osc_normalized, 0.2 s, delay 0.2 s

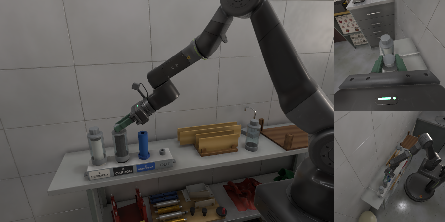R 435 540 192, 6 84 -53, 100 -9 -2, 34. Base. Camera -280 491 500, 92 -18 -34, -20 -98 -3

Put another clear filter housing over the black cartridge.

[0.000, 0.000, 0.000, 0.000, 0.000, 0.000, -0.07, 0.000, 0.000, 0.000]
